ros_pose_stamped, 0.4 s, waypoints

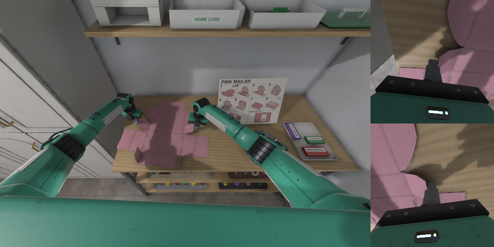R 672 -41 33, 1 10 -100, -6 -99 -10, 0. L 696 339 35, -1 -9 -100, -8 -99 9, 0. Base. Head 2 52. Camera 133 5 779, 61 2 -79, 4 -100 0
right_pose: {position: {x: 0.6723, y: -0.0410, z: 0.0332}, orientation: {x: -0.998, y: 0.031, z: -0.001, w: 0.050}}
right_gripper: {position: 0.0000}
left_pose: {position: {x: 0.6963, y: 0.3386, z: 0.0353}, orientation: {x: 0.998, y: -0.038, z: -0.003, w: 0.045}}
left_gripper: {position: 0.0000}
base: {forward: 0.0000, left: 0.0000, turn_left: 0.000}
head: {pan: 0.038, tilt: 0.909}

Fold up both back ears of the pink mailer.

right_pose: {position: {x: 0.6758, y: 0.0143, z: 0.0617}, orientation: {x: -0.988, y: 0.031, z: -0.006, w: 0.153}}
left_pose: {position: {x: 0.6923, y: 0.2837, z: 0.0644}, orientation: {x: 0.988, y: -0.037, z: -0.006, w: 0.153}}
base: {forward: 0.0001, left: 0.0000, turn_left: 0.000}
head: {pan: 0.039, tilt: 0.908}
